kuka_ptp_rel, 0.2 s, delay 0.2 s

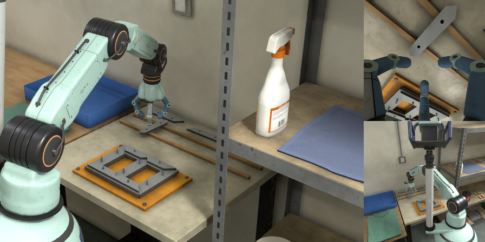R joints -39 53 64 -3 57 99, 470 419 72, -3 3 -100, 53 -85 -5, 52, tips 0 -34 135, 30 17 135, -29 17 135. Torso joints 273. Base. Camera -281 -1295 1059, 40 79 -47, 89 -45 1

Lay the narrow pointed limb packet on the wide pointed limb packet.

PTP_REL {A1 -0.21, A2 3.60, A3 -6.60, A4 -0.39, A5 3.13, A6 3.23}
GRIP(52.7)
